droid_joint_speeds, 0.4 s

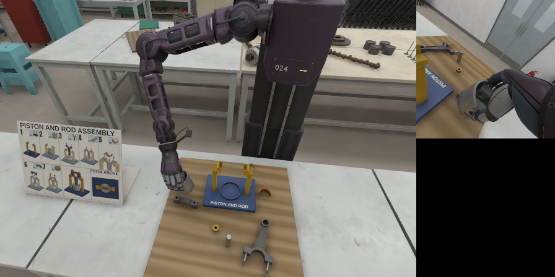R joints 31 76 -86 100 -10 -3 91, 353 -296 136, -3 22 -97, 95 31 4, 59, tips 11 5 105, 18 77 106, 4 77 105, -10 74 102, -24 75 92. Torso joints 883. Base. Camera 792 -52 789, -70 -22 -68, -30 95 0

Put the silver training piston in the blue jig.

[-1.89, 0.04, 1.76, 0.20, 0.17, 0.25, -0.60, 0.45, 0.000, 0.000, 0.000, 0.000, 0.000, 0.000, 0.000, 0.000, 0.000, 0.000, 0.000, 0.000, 0.000, 0.000, 0.000, 0.000, 0.000, 0.000, 0.000]
